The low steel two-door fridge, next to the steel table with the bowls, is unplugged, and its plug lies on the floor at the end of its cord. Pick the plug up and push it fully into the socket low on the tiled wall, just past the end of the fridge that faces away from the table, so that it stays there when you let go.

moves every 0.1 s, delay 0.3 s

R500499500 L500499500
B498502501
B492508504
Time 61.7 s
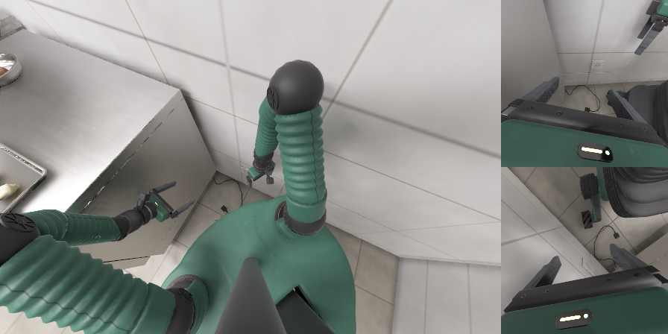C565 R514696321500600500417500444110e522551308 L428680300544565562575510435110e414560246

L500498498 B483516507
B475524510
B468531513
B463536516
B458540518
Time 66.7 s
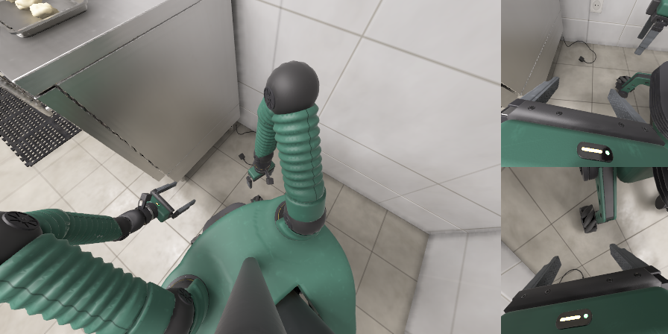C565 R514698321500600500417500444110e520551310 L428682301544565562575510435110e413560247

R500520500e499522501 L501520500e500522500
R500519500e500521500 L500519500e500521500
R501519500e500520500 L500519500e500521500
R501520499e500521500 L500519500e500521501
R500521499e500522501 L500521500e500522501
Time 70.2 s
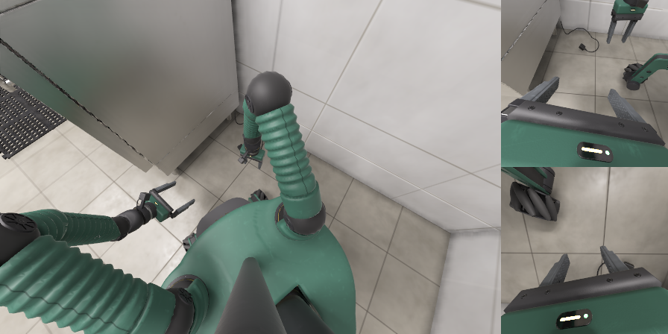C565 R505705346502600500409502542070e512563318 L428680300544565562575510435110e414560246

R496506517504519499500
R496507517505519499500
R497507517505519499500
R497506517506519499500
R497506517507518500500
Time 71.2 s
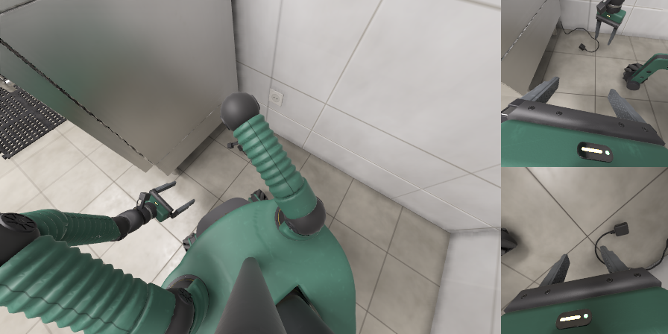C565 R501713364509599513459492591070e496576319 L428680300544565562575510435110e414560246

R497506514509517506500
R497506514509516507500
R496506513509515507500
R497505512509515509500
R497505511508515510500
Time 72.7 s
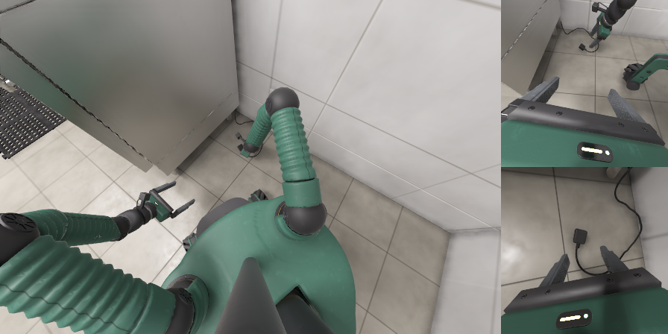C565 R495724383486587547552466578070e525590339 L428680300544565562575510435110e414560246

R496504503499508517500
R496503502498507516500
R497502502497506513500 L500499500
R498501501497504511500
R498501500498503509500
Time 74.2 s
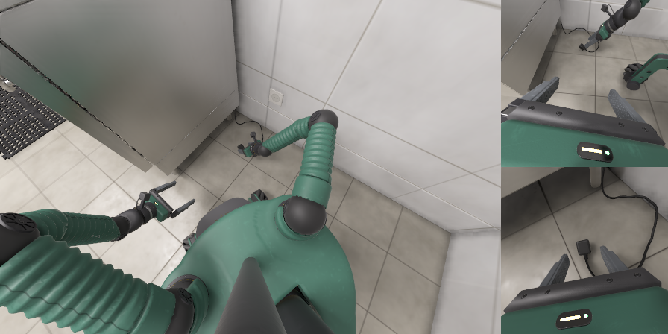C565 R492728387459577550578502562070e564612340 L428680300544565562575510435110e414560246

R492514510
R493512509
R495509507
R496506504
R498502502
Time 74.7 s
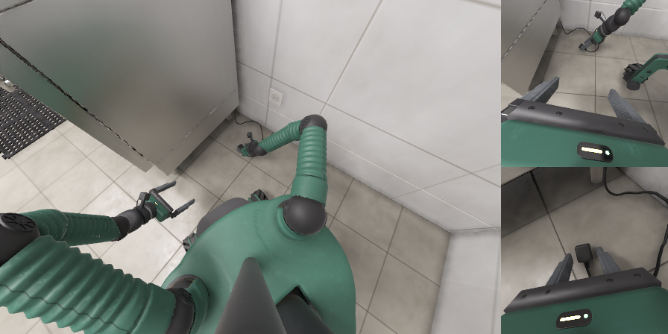C565 R487736392460577550579502561054e558620342 L428680300544565562575510435110e414560246

R499499501500500500497
R500498500500500500497
R500498500500500500460
R500498500500500500460
R500498500501500500463
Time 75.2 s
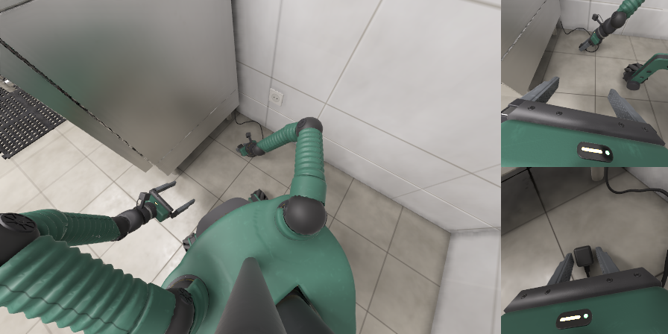C565 R486739394459577550579502561051e556623342 L428680300544565562575510435110e414560246

hold
hold
hold
hold
hold
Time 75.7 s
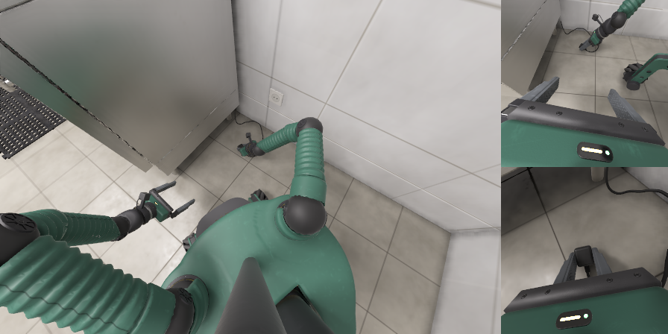C565 R486739394460576550579501561035e556623342 L428680300544565562575510435110e414560246

hold
hold
R500497500
R500496500
hold
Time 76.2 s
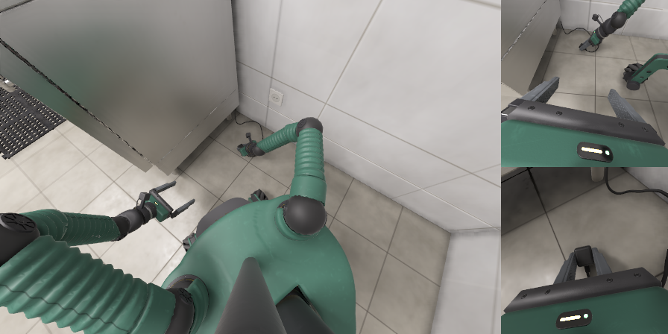C565 R486739394460576550579501561035e556623342 L428680300544565562575510435110e414560246

hold
hold
R501487501
R502475501502502501500e502481501
R504468503505507504500
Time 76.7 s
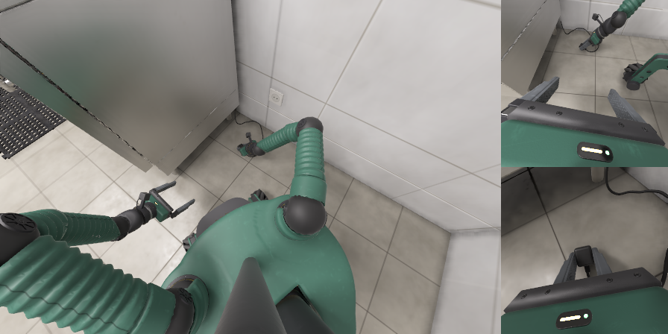C565 R486738394460576550579501561035e556623342 L428680300544565562575510435110e414560246

R505468504508511506500
R506468505510514507500
R508468506512515506500
R511469507512515506500
R513469507513515505500
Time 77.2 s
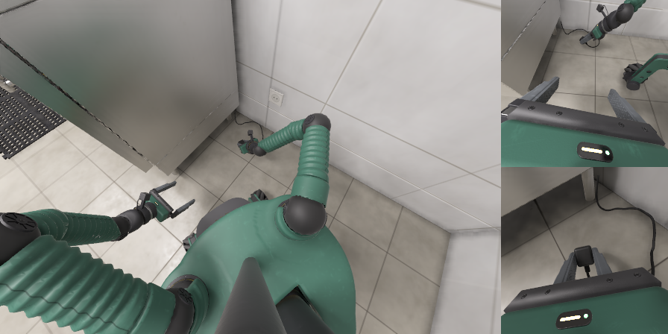C565 R488726395462570561585502552035e560618341 L428680300544565562575510435110e414560246

R514470507513515504500
R514472508513515504500
R516472509513515503500
R518473509514515502500
R519474509514515502500e493512501
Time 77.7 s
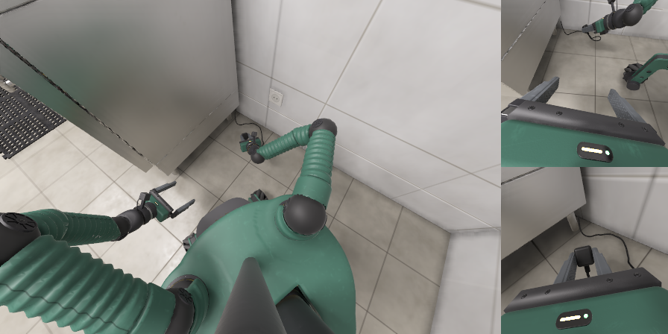C565 R494711399476551583596501527035e567621339 L428680300544565562575510435110e414560246

R519474510514515501500
R520475511513516500500
R520476511513516499500
R521477511513515498500
R521478511514515498500
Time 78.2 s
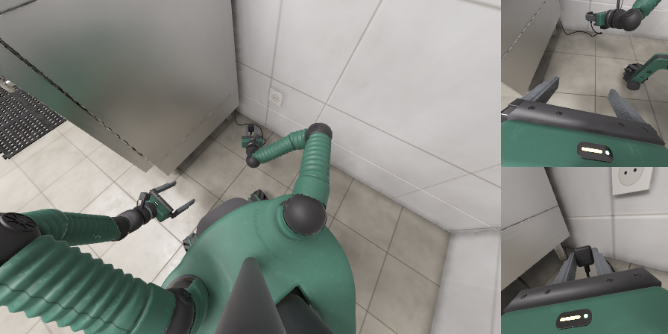C565 R504697404499529596600502501035e565627338 L428680300544565562575510435110e414560246

R521479512514515497500
R521480513513515496500
R522480514512515496500
R521481514512515495500
R519484514511514495500
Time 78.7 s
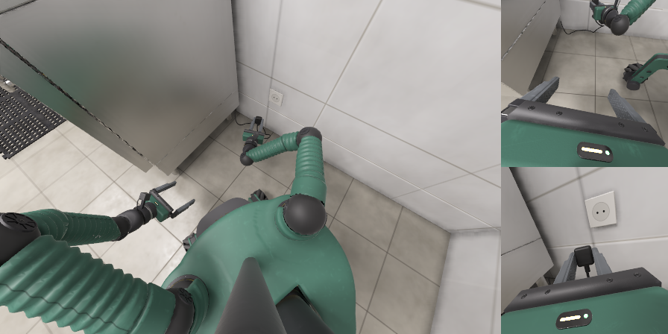C565 R515687410527505596596501473035e559634339 L428680300544565562575510435110e414560246

R517485514510513495500
R515487512508511495500
R512490510507509496500
R509492508505506497500
R506494506504504497500
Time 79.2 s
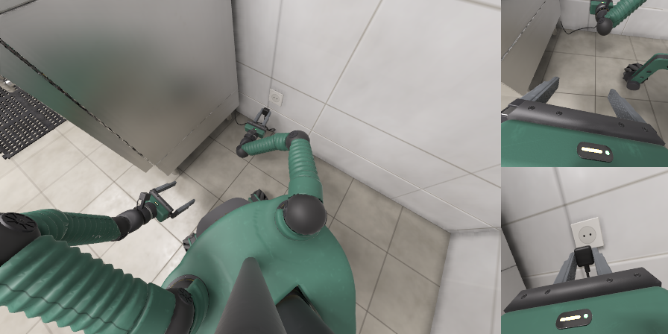C565 R526679418550483585586501450035e549640339 L428680300544565562575510435110e414560246

R503495504502503498500
R501498501
hold
hold
R501492501
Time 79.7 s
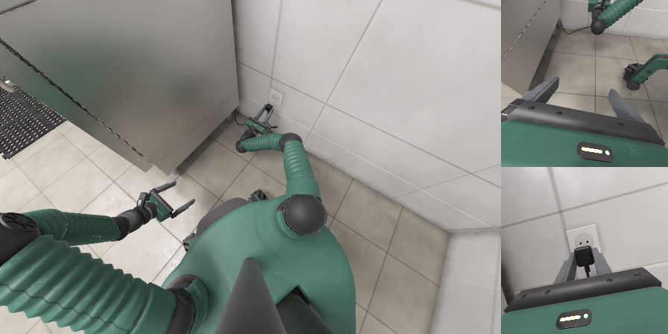C565 R529676421557475579581500442035e543643339 L428680300544565562575510435110e414560246

R502486503501500500500
R504483504
R504485505
R504488505501500499500
R505491506
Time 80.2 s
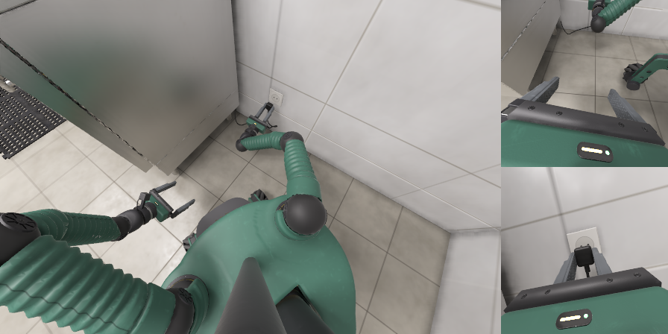C565 R530674422557475579581501442035e544641339 L428680300544565562575510435110e414560246

R505494506
R504497506
R504498505
R504498504
R504497503
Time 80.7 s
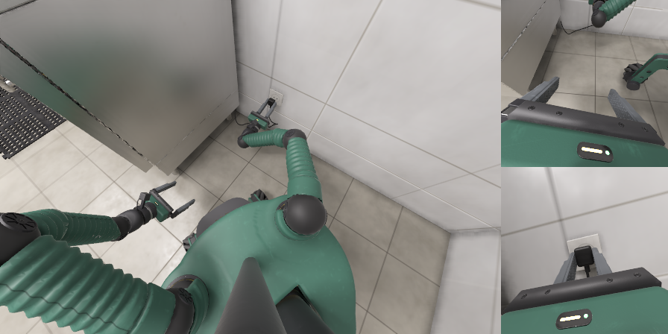C565 R532670425556474578581501442035e546638340 L428680300544565562575510435110e414560246

R505498502
R504498503
R504497506501500500500
R505497507
R506497508
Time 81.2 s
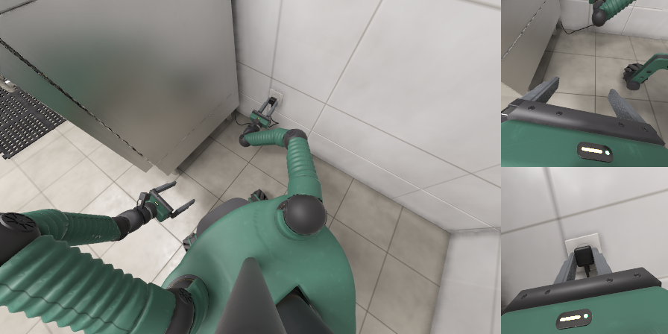C565 R534670427556474579582501442035e547638340 L428680300544565562575510435110e414560246

R507497509
R507497510
R508497511
R508497512
R509497512
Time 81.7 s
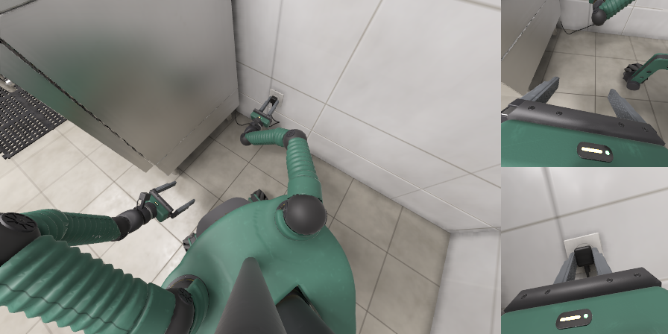C565 R536670430556474578581500442035e546639340 L428680301544565562575510435110e414560246

R509497513
hold
hold
R505497507
R503497504
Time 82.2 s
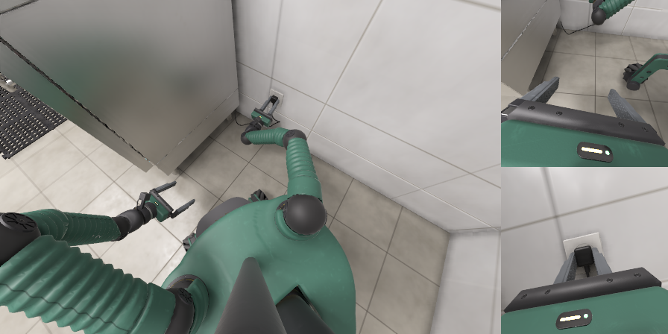C565 R537670431557474578581500441035e546639341 L428680301544565562575510435110e414560246

R501497501
R499497498
R499497498
hold
hold
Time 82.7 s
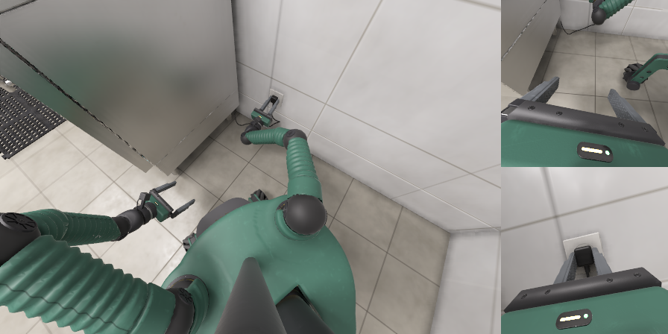C565 R536670430557474578581501441035e546638340 L428680300544565562575510435110e414560246

R499497498501499500525
hold
hold
hold
R496499494
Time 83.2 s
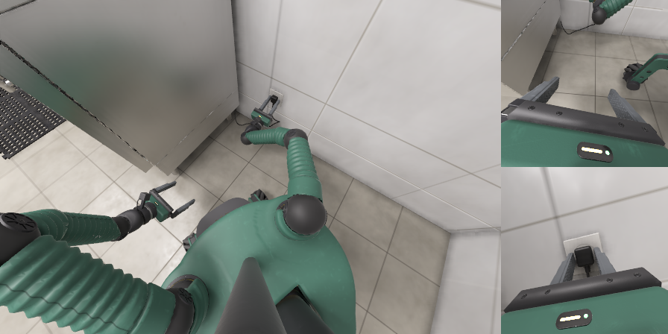C565 R536669430556474579582501442051e547638340 L428680300544565562575510435110e414560246

R489500484
R483498476
R481494473
R478492472500500500500e509520492
R478486472e520544480
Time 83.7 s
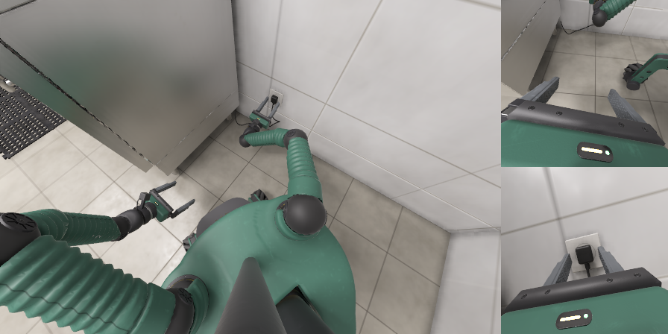C565 R533670426556474579582501443060e547638340 L428680300544565562575510435110e414560246

R482477472e519548475
R486471475502501499500e511534480
R490473482e504521487
R494481489e501510494
R497490495e500503498
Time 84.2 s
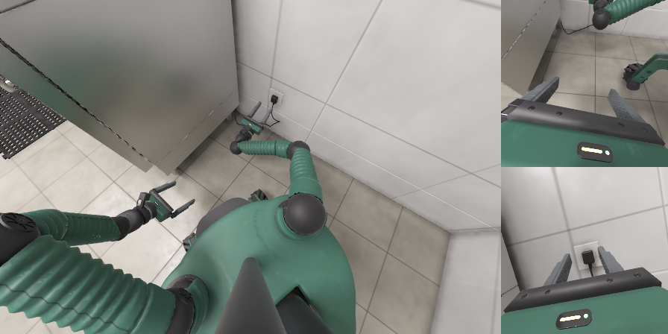C565 R522663411556476579582501443060e552651334 L428680300544565562575510435110e414560246

Re499501499
hold
hold
R500498500
hold
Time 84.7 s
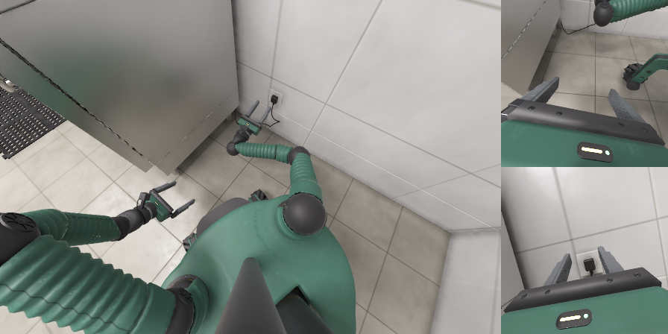C565 R520657407556474579582501442060e554656331 L428680300544565562575510435110e414560246

hold
hold
hold
hold
hold
